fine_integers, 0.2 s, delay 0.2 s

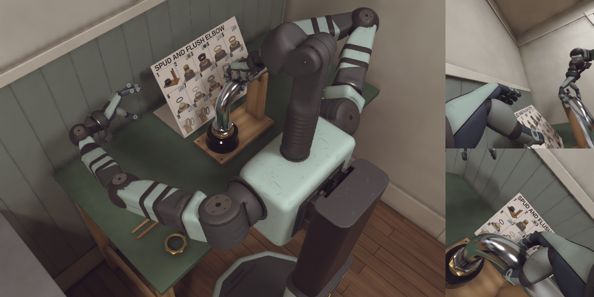R 456 -242 1040, 3 9 -100, 100 4 3, 44, tips 13 13 105, 20 70 105, 5 70 105, -8 36 47. L 600 54 1066, -32 -86 -39, -42 50 -76, 76, tips 13 5 104, 18 -84 106, 3 -83 105, -10 -83 102. Base. Camera -239 533 2013, 43 -44 -79, -72 -70 0
45560,-24239,103954,-21417,-22329,-1331,4440,1265,1307,10453,2002,7027,10541,521,6987,10509,-827,3622,4682,60021,5395,106597,2801,-22403,13296,7571,1299,491,10408,1752,-8351,10579,343,-8330,10517,-1014,-8350,10226,0,0,0

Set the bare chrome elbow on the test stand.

45476,-24241,102437,-21394,-22328,-1330,2957,1549,4509,9445,1892,5324,10305,442,5377,10099,-825,3621,4681,59969,5367,106627,2792,-22397,13309,7620,1292,493,10405,1766,-8258,10522,344,-8349,10516,-1007,-8286,10220,-15,5,3
